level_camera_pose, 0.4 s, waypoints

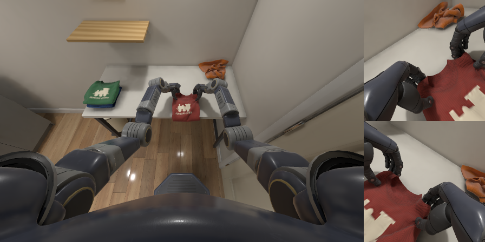R 97 656 573, -28 96 -7, -24 0 97, 30, tips 15 24 124, 21 69 126, 4 69 125, -13 70 121, -28 71 109. L -34 656 581, 27 96 -6, -25 0 -97, 30, tips 15 -24 124, 21 -69 126, 4 -70 126, -12 -70 122, -28 -72 109. Base. Head 0 60. Camera 695, 0 87 50, 100 0 0
R524664393472596493476500597030t500500500i500500500m500500500r500500500l500500500 L492664395527596494475500403030t500500500i500500500m500500500r500500500l500500500 B500500500 E500500

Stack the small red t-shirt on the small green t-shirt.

R525662404472596499476494597030i500501500 L491662406528596499476506403030t500499500 E500499
